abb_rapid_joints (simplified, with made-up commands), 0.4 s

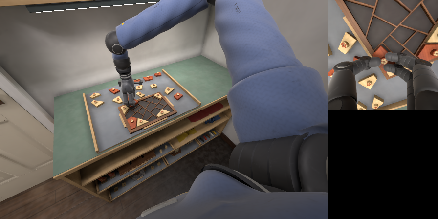R joints 116 31 -126 109 -63 14 16, 736 -173 886, 0 0 -100, -85 53 0, 7, tips 0 -17 158, 15 14 160, -15 11 160. Torso joints 619. Base. Camera 126 -46 1435, 59 -35 -73, -51 -86 0
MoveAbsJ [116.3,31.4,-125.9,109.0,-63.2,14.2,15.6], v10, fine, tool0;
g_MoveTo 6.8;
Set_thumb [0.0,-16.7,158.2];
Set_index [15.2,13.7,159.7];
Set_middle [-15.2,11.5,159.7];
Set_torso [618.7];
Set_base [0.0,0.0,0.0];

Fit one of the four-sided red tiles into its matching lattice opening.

MoveAbsJ [115.9,31.4,-126.0,109.1,-63.1,13.7,16.0], v10, fine, tool0;
g_MoveTo 0.0;
Set_thumb [0.0,-14.7,157.2];
Set_index [15.2,11.5,158.9];
Set_middle [-15.2,10.4,159.1];
